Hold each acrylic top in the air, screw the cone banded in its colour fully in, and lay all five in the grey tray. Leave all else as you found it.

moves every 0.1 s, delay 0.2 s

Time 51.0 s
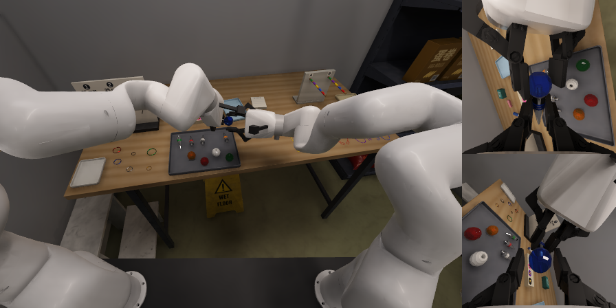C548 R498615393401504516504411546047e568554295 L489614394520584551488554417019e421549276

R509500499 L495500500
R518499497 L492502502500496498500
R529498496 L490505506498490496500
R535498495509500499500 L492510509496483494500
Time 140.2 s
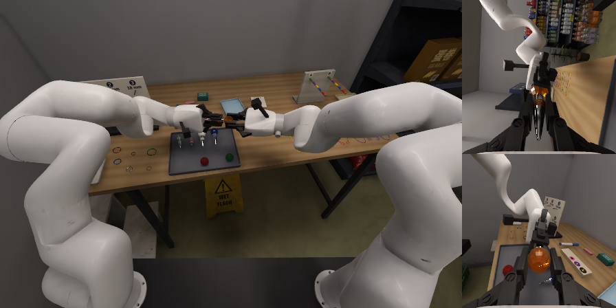C548 R498615394401504517516494598033e569554295 L488615395598496483504600502019e425564315

R500501500436502510500e498500499 L500500500564498489500
R500501501437502510500e498500500 L500500500563498489500
R500501500436503511500 L500499500564498489500
R501501501436503511500 L500499500565498489500
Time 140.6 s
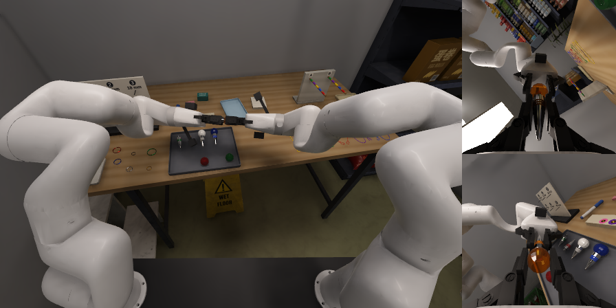C548 R498615394401503517514572568033e568554295 L488616395598496483516563576019e425564315

R501501500436502511500 L501499499564498489500e503500499
R501501501436502510500 L500499499563498489500e504500499
R501502500436502510500 L500500499563498489500
R501502501436503510500 L500499500564498488500
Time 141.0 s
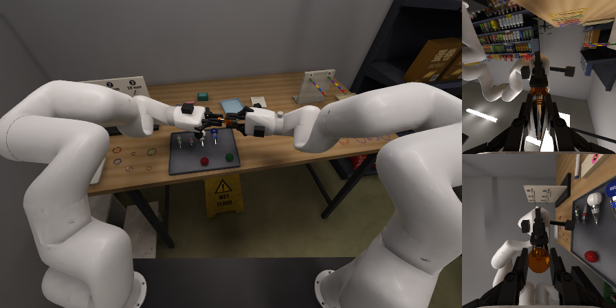C548 R498615394401503517501600490033e569554295 L488616395599497483516481597019e425564315

R501501501436503511500 L501499499565498489500
R501501500436503511500 L501499499565498489500
R501500500436503511500 L501499499564498489500
R501501500436502511500 L501500499564499488500
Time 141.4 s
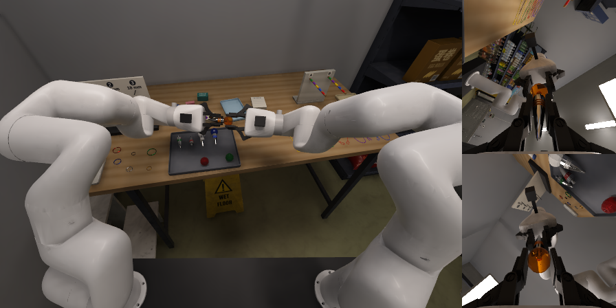C548 R498615394401504517488557419033e569554296 L488616395599497483506413550019e425564315

R501500500436502511500 L500499499564499488500e503501501
R501500500436502511500 L500500499564498489500
R501499500436503510500 L500499499564498489500
R500499501436503511500e498500499 L500500500564498489500
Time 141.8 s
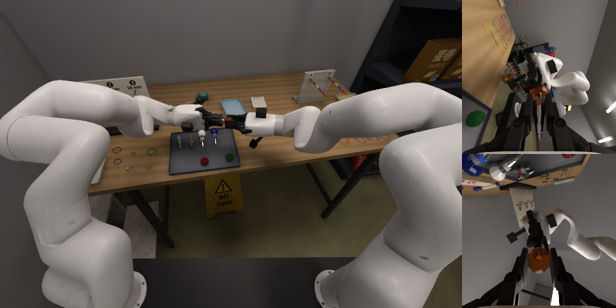C548 R498616393401503517483475405033e570554296 L488616395598497483491406467019e425564315

R501499501436503511500 L500500500564498489500
R501499501438503511500 L500500500561498489500
R500499500453502508500 L500500500547498492500
R500499500470501505500 L500500500530499495500
